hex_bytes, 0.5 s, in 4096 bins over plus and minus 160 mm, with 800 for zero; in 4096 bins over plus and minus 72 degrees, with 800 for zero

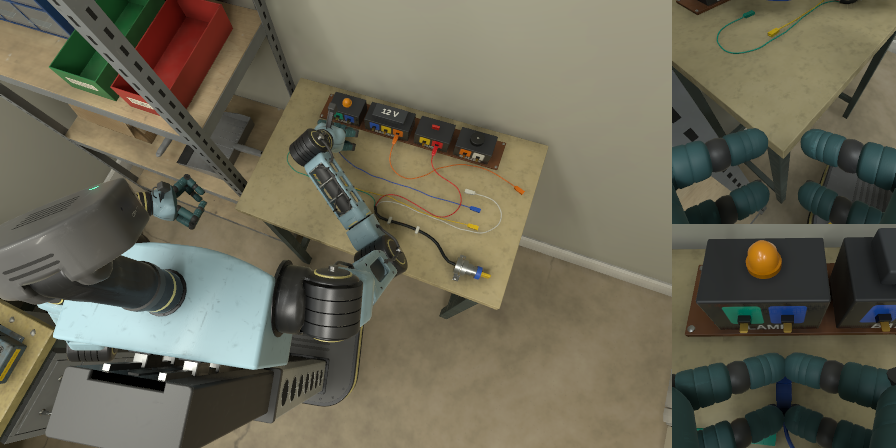R -105 943 573, 26 75 61, 92 0 -39, 0, tips 19 -6 109, 19 7 109, -19 8 109, -19 -8 109. L -450 891 366, 78 57 24, 30 0 -95, 17, tips 19 17 109, 19 -17 109, -19 -17 109, -19 17 109. Base. Camera 983, -12 94 31, 99 13 0

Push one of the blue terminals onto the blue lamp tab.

8AB80C8917F4801809FFF800800800800800800800800800800800800800800800800800800D84800800800800800800800800800800800800800800800
